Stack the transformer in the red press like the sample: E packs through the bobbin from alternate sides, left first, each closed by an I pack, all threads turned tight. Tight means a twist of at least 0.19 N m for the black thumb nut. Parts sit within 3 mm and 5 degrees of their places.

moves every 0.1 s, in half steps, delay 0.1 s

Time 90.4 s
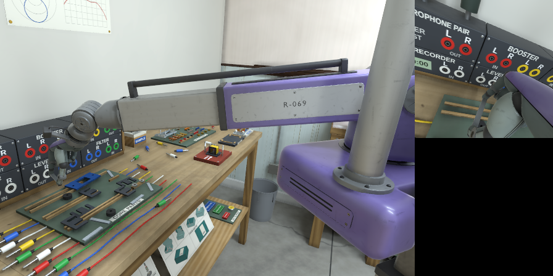C518 R398591425480596482433500574029t515512622i515579623m507533570r492528565l484531556e453540412

R591500580501564497500
R591500580501564497500
R591500580502564499500
R591498580502566499500
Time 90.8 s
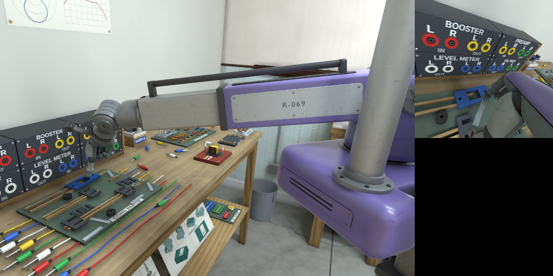C518 R416591440475596491470501595029t515512622i515579623m507533570r492528565l484531556e464539414

R591500580501566497500
R591500580501566497500
R591500580501564497500
R590500578499564498500
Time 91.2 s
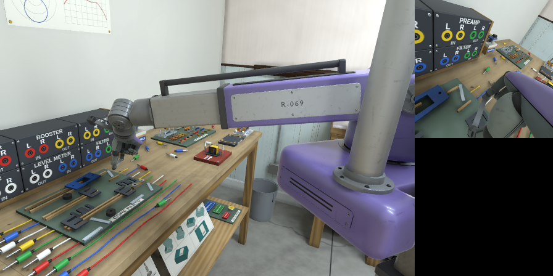C518 R434591456474597503513500599029t515512622i515579623m507533570r492528565l484531556e470539419

R591500580499566498500
R589500580499566498500
R589500580501566497500
R589500580501564497500
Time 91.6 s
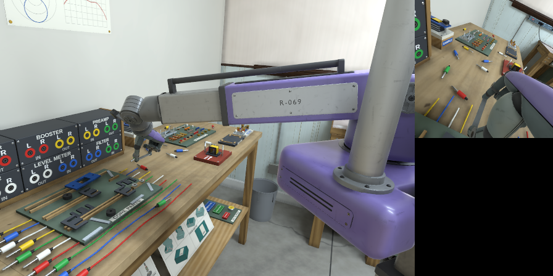C518 R451591471478597513554501584029t515512622i515579623m507533570r492528565l484531556e474539430

R588500579499564498500
R589500580499566498500
R589500580499566498500
R586500579499564498500
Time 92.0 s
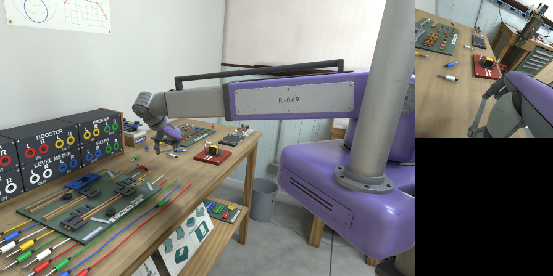C518 R469591487486597521585501553029t515512622i515579623m507533570r492528565l484531556e477539445

R586500579499564498500
R587498581499564498500
R590498582499566498500
R590498582499566498500
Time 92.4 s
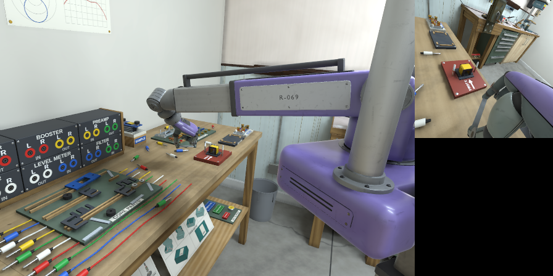C518 R487591502496597525599501513029t515512622i515579623m507533570r492528565l484531556e482539465

R586506579500564500500
R581514575500558500500
R571528566500550500500
R555544550499538498500
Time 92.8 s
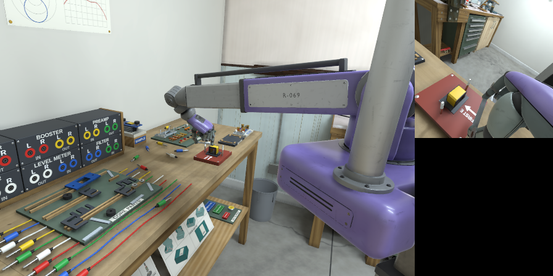C518 R504593517506597524596501471029t515512622i515579623m507533570r492528565l484531556e490541490

R534554530499526498500
R517552513
R508536504502504499500
R504518499
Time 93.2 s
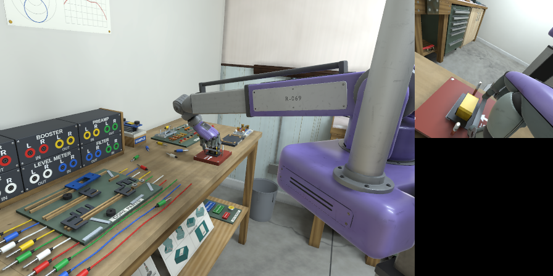C518 R510604523511597522590500457029t515512622i515579623m507533570r492528565l484531556e495549502

R502504499
hold
hold
R502498499503500501500
R503504501506500498500
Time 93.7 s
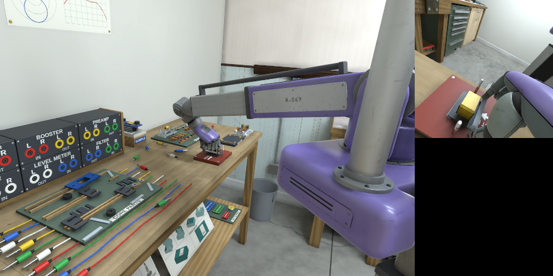C518 R510605523511597523590500456029t515512622i515579623m507533570r492528565l484531556e495552502

R503508503511500496500
R501510504511500496500
R503508503508500497500
R505508502t500505499i500494500
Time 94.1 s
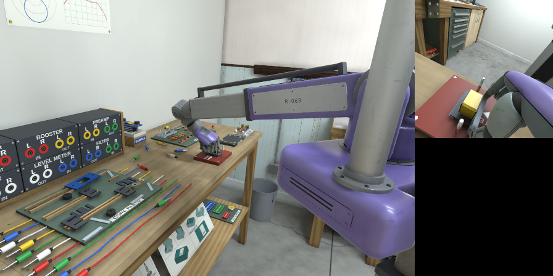C518 R510607523514595529590500456029t515512622i515579623m507533570r492528565l484531556e494554500

Rt500501500i500499500r500500499
R502498499t500499500i500501500r500500499
Rr499500500
Rt500498500r499500500
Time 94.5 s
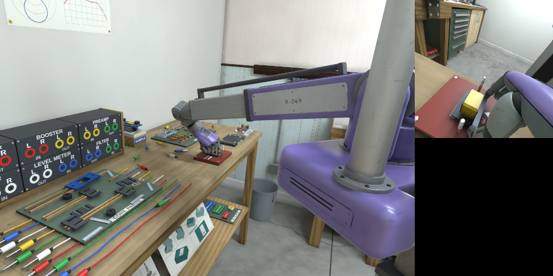C518 R511608524514595529590500456031t515511622i515581623m507533570r492528565l484531556e494555500

Ri500501500r500500499
Rt500495500i501504500r500500499
Rt500494500i500506500m499501508r500501505l500499504
Rm499501511r500501506l499500508
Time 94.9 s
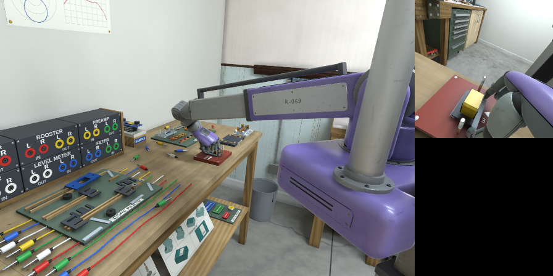C518 R510608524514595529590500456035t515507622i516584623m507533570r492528565l484530556e494555500

Rt500500499i499500500m499502511
Rt500501499i500499500m500502507r500501503
Rt500503500m500501503r499501503l500501502
Rt500503500m500501503r499501503l500501502
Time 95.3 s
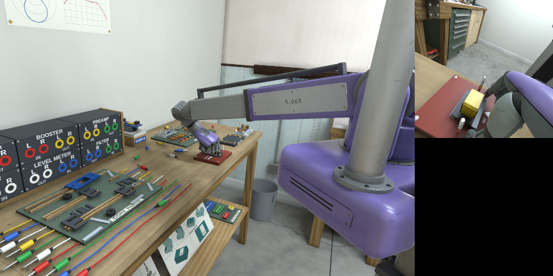C518 R510608524514595529590500456039t515506622i515586623m506535583r492530572l482530564e494555500

Rt500503500m500501503r499501503l500501502
Rr500501503l500501502
Rt500501500m500501502r500501503l500501502
Rl500501505
hold
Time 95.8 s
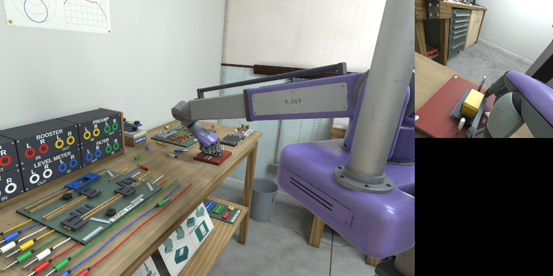C518 R510608524514595529590500456036t515509622i515586623m507536586r491531577l482532567e494555500

Rr500500501l500500502
R502494499l500500501
R501482496
R499466492
R499448492
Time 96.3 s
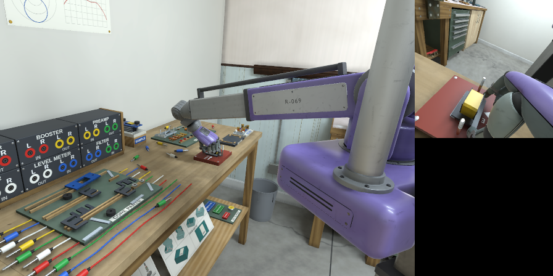C518 R510607524514595529590500456036t515509622i515586623m506536587r491531578l482532570e494554500

R498438488500496500500
R481436466496478501500
R465446438492458503500
R451464418491444503500
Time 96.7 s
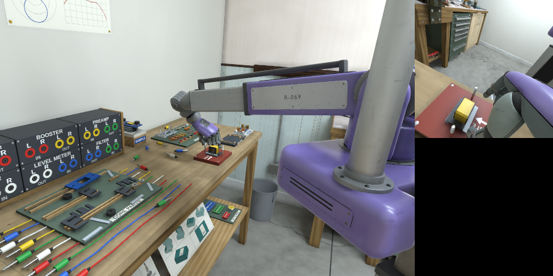C518 R509596521512595529592500461036t515509622i515586623m506536587r491531579l482532570e493544496

R445482414490438502500
R442494410487436500500
R443496412487438500500
R442498410487436498500
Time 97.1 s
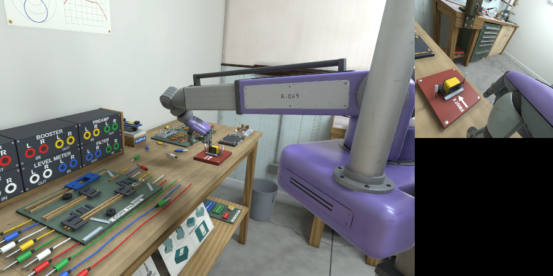C518 R497591504500597525600500501036t515509622i515586623m506536587r491531579l482532570e489539473

R443498412489436498500
R442498410488436496500
R442498410490438495500
R440496411490436495500
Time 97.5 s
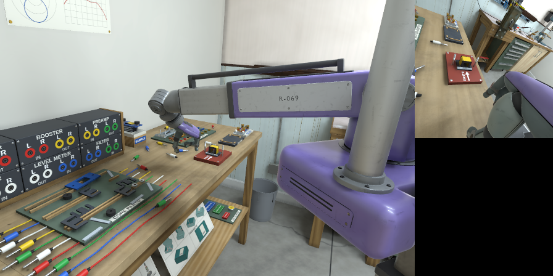C518 R484591486493599515590500543036t515509622i515586623m506536587r491531579l482532570e486538452

R440498411490436495500
R440498411491436493500
R440498411493436492500
R438498412492436490500
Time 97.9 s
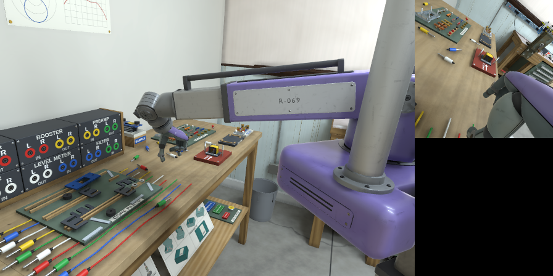C518 R471591469494600505563500577036t515509622i515586623m506536587r491531579l482532570e483537433

R438498412494438489500
R438498412496438489500
R439498409497436491500
R439498409497436491500
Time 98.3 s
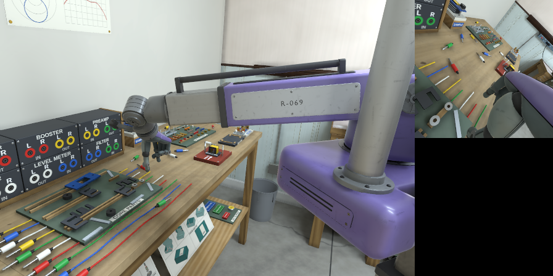C518 R459591451501600500525499597036t515509622i515586623m506536587r491531579l482532570e479537417

R439498407498436490500
R437498410500436489500
R437498408503436490500
R437498410503436490500
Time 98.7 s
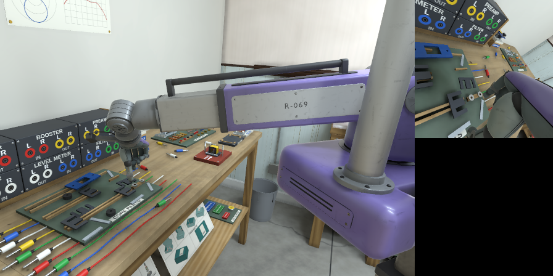C518 R446591433509600502481500598036t515509622i515586623m506536587r491531579l482532570e475536403

R439498409503436490500
R439498409505436492500
R439500407506438494500
R439508409506438494500
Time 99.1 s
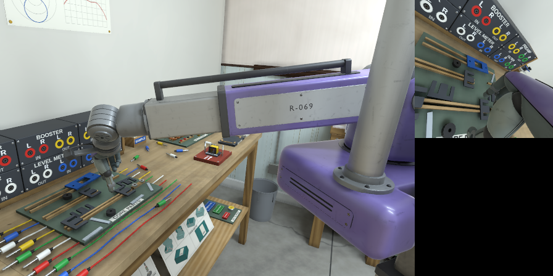C518 R433591416514598511441500581036t515509622i515586623m506536587r491531579l482532570e471537390

R443518414506442494500
R454534432505452496500
R468548452504466499500
R484554474502480499500
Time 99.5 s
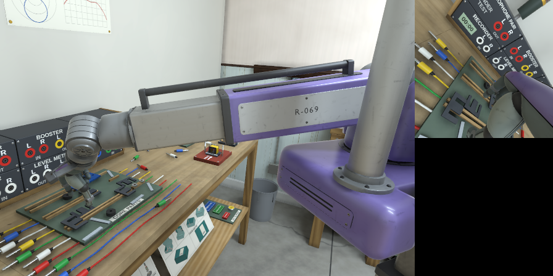C518 R422594399513597521415500552036t515509622i515586623m506536587r491531579l482532570e466540379

R494548489
R500528500498498501500
hold
hold
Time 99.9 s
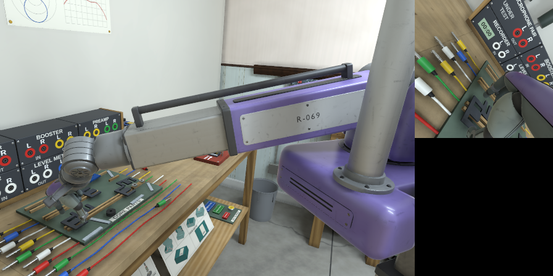C518 R419604396512596524410500544036t515509622i515586623m506536587r491531579l482532570e465548377

hold
R500510500
R498522501
R498530501
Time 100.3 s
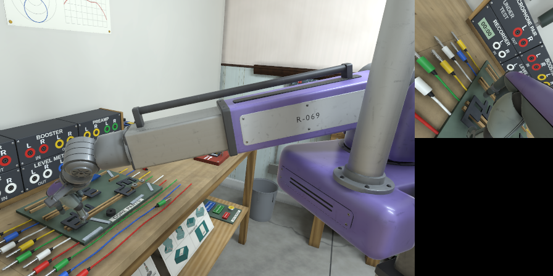C518 R419604396511597523410500544036t515509622i515586623m506536587r491531579l482532570e465548378

R501526502
R501514502
hold
Rt500501500i500496500
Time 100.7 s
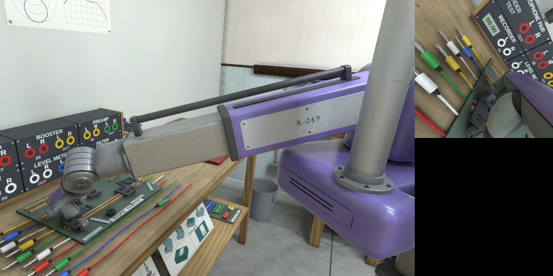C518 R419609396512597523410500544036t515509622i515586623m506536587r491531579l482532570e464553378

Rt500504500i500492500
Ri500492500
Ri500493500
Rt500501500i500498500
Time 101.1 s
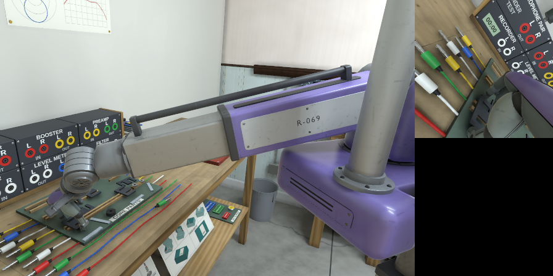C518 R419609396512597523410501544033t515509622i515580623m506536587r491531579l482532570e464553378

Rt500506500i500494500m500499498r500499497l501500499
R501498502t501509499i501490500m500498496r500499496l501499496
R501486502m500498496r500499496l502499496
R501470502t501511499i501489500m500498496r500499496l502499496
R503460501t500509499m500498496r500499496l502500496
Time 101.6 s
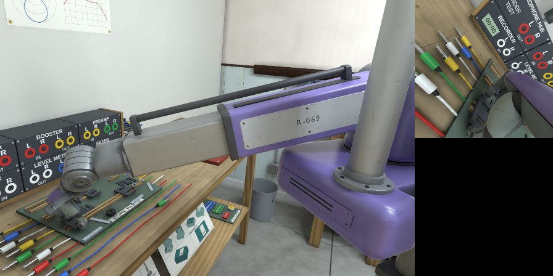C518 R419608396512597523410501544030t516512622i516579623m507534583r491530575l483531566e464552378

R503462501i500488499m500499496r500499496l501499496
R502476499m500499496r500499496l501499496
Rm500499496r500499496l500500497
Rm500499496r500499496l500500498
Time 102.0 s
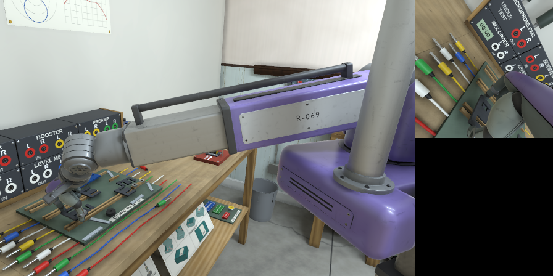C518 R419602396511597523410500544029t515511622i515578623m507533578r492529571l484530561e464547378

Rm500499496r500499496l500500498
Rt499510498m500500496r500500496l500501498
R504486505
R507464508m500500497r500500497
R518450525
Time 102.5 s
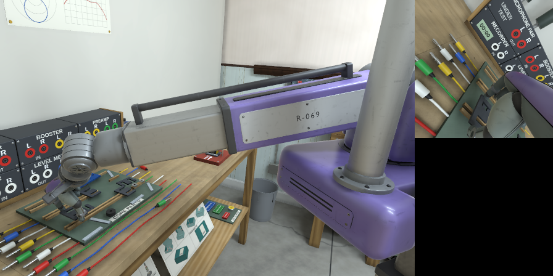C518 R419602396511597523410500544028t515512622i515579623m507532572r492529566l483531557e464546378

R538448552t500508499m500501498r500500497
R553460576
R563476592502500499500
R564490594
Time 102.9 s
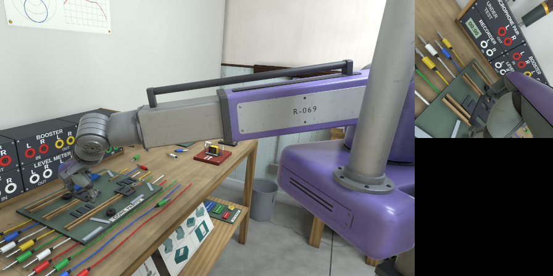C518 R425592405511597523410500544029t515512622i515579623m507533570r492528565l483531557e471538385

R567496597
R567498597
R567498595
R567498595
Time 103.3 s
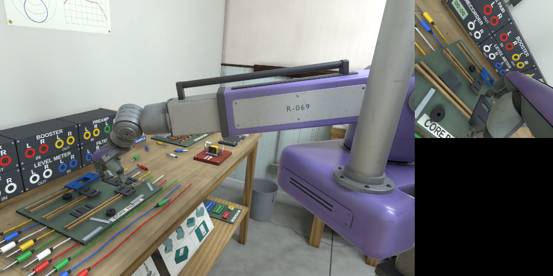C518 R438591423511597523410500544029t515512622i515579623m507533570r492528565l483531557e484537400

R567498595
R567498597502500499500
R567498595
R567498595
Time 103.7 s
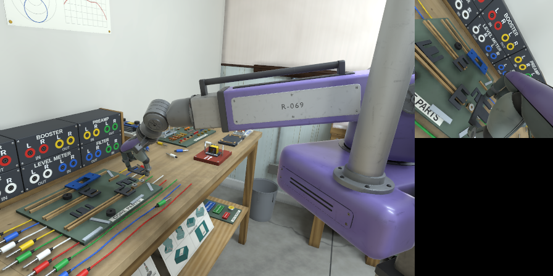C518 R452591442512597523410500543029t515512622i515579623m507533570r492528565l483531557e497537415

R567498595t499509498i502488499
R564498594
R567498595501500497500
R567498595
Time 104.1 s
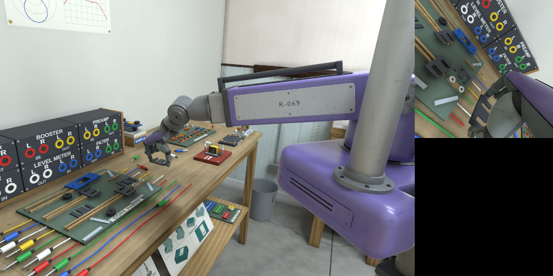C518 R465591460512596524410500543028t514512622i515579623m507533570r492528565l483531557e508537430

R567498595
R567500595502500499500
R567500595
R569498596
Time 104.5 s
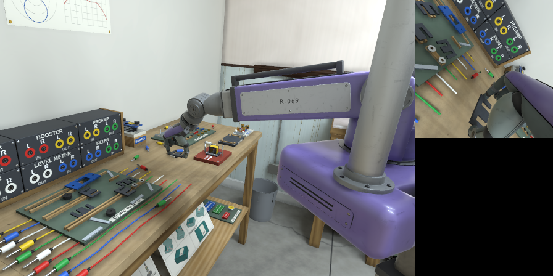C518 R478592479512596524410501543028t514512622i516579623m507533570r492528565l483531557e519536444

R567498595
R567498597502500499500
R567500595
R565506591
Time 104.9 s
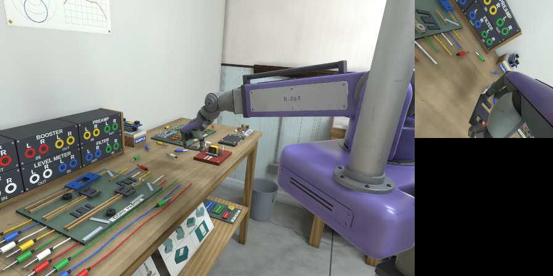C518 R492592498512596524410501543028t514512622i516579623m507533570r492528565l483531557e529537459

R561518584t501508499
R551534571
R538548552
R524554532
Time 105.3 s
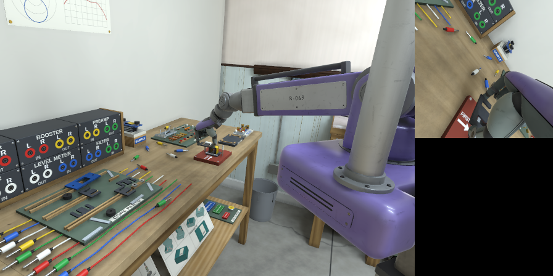C518 R504595514512596524410501543029t514512622i516579623m507533570r492528565l483531557e538540473

R512552515
R503536503502500499500
R502516499
hold
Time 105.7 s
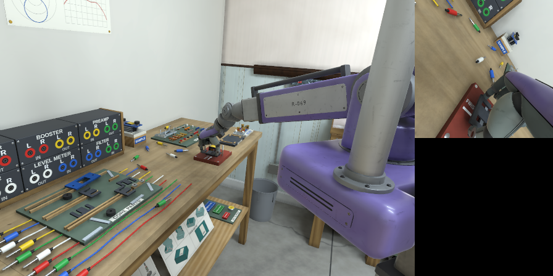C518 R507606518513596525410501543029t514512622i516579623m507533570r492528565l483531557e540548477

hold
R503500501500502500500
R505502502500506500500
R506502506502506499500
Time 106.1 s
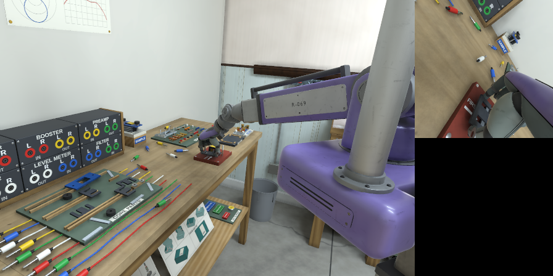C518 R507606519513596525410501544029t514512622i516579623m507533570r492528565l483531557e540549477

R508500510
R507500512
R509498512
R508498510
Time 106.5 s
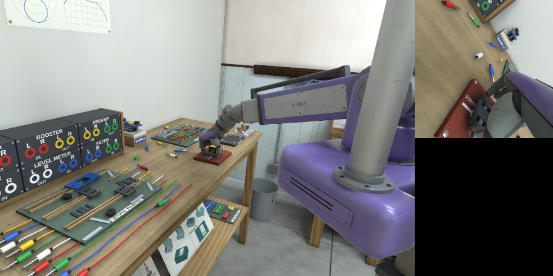C518 R508607521514596525411501545029t515512622i516579623m507533570r492528565l483531557e540550478

R508498510
R507498512
R507498512
R509498512
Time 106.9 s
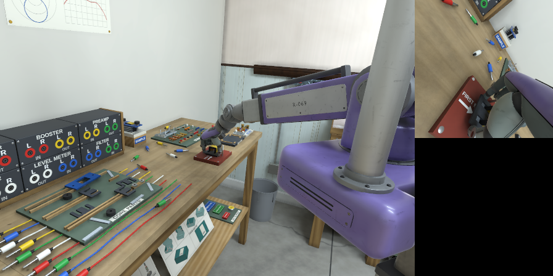C518 R509607523514596525411501546029t515512622i516579623m507533570r492528565l483531557e541550480

R508498510
R506498511
R506498511
R506498511t501509498i500488499
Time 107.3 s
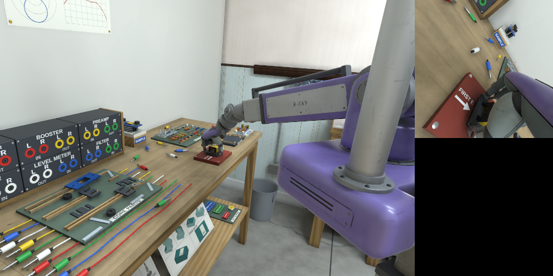C518 R510607525514596525411501545029t515512622i516579623m507533570r492528565l483531557e542550482

R506502506
R503504503t501507499i500491500
R502504499t500502500i501497500r500500499
Rt499499500i501500500r500500501l499500500
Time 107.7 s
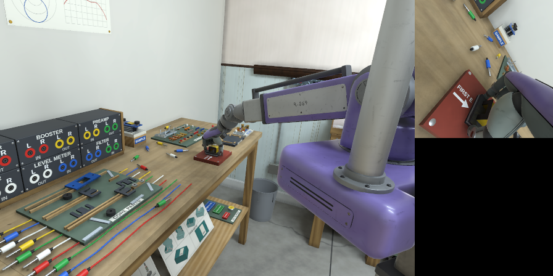C518 R511608526514596525411501545029t515512622i515579623m507533570r492528565l483531557e542550484

Ri501500500r499500500l500500499
Rt499499500i501500500r500500499l501500500
Rt500499500i500501500r500500499l501500500
Rt500497500i500503500
Rt500495500i500504500
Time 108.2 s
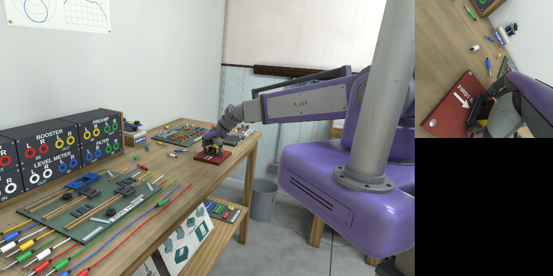C518 R511608526514596525411501546032t515510622i516581623m507533570r492528565l483531556e542551483

Rt500497500i500504500m500500504r500500503l500500502
Rt500501500m500501510l500500508
Rt500503500m500502511r500502509l499500506
Rm500503510l499501509
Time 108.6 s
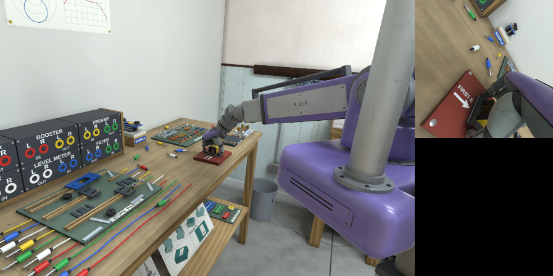C518 R511608526514596525411501545038t515507622i516586623m507533575r492528567l483531559e542551483

Rm499502507r500501505l500500504
Ri499499500r499501504l500501506
Rl500501504
Rm500501501l500501502
R502492499l500500502
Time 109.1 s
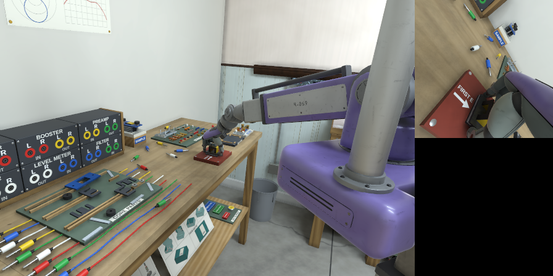C518 R511608526514596525411501546036t515509622i515586623m506535585r491531577l482532568e542551483

R501482496
R500470494
R499460492m500500501
R498456494l500501501
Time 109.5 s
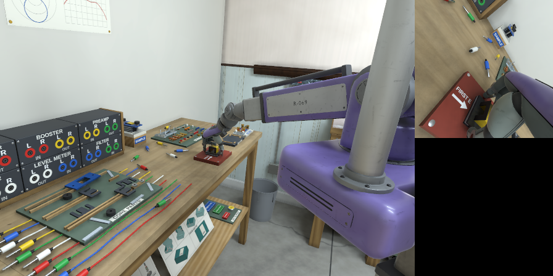C518 R510605526514596525411501546036t515509622i515585623m506536586r491531578l482532570e542548483

R501460496
R502470499r500501500
R502484499
hold
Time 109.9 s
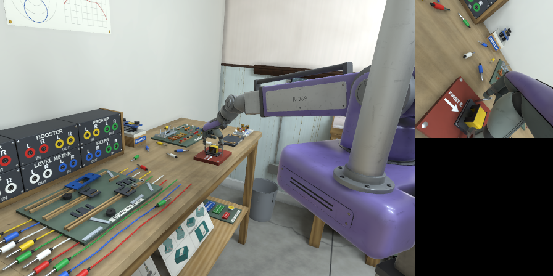C518 R510598525514596525411501546036t515509622i515585623m506536587r491531578l482532570e542542482

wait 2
Ri500501500
Rt500496500i500505499
Rt500489501i500512498
Rt501484500i501515497
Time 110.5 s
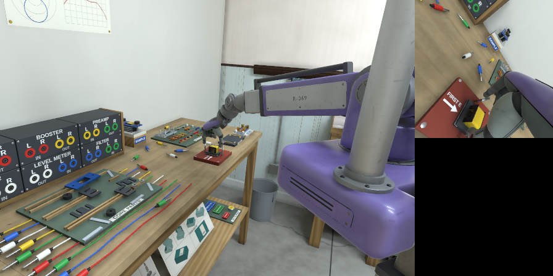C518 R510597525514596525411501546038t515509623i515587623m506536587r491532578l482533570e542542482

Rt501485499i501512497
Rt500491499
Ri500503499
hold
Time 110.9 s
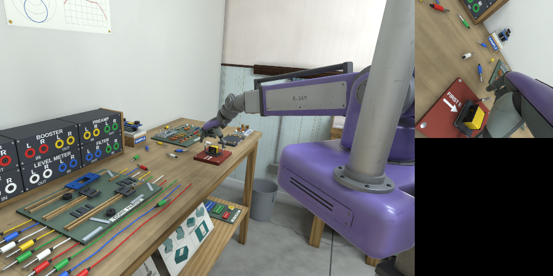C518 R510597525514596525411501546063t515491622i516602619m506536587r491532578l482533570e542542482

hold
R496482489499496503500
R484468474496492501500t501502500i500499501
R468466448494482502500t501505500i500495502
R452478426492474501500t500508500i499493502
